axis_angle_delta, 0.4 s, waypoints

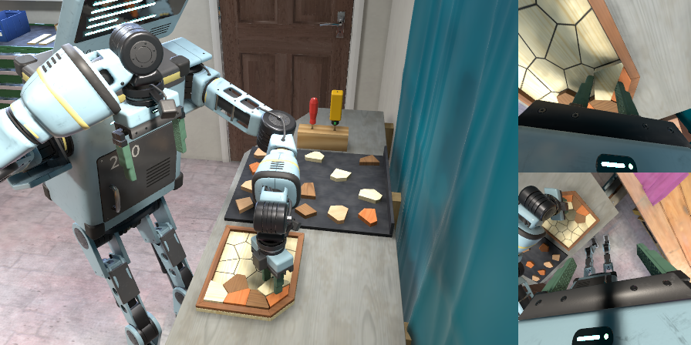R 399 -167 447, 0 0 -100, 0 -100 0, 110. L 522 18 41, 0 1 -100, 95 -30 -1, 40. Base. Camera 998 -584 877, -54 64 -55, 78 63 -3

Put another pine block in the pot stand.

right position: 0.0 0.0 0.0
left position: 0.0 0.0 0.0; gripper: 5.5
base: -0.1 0.0 0.0
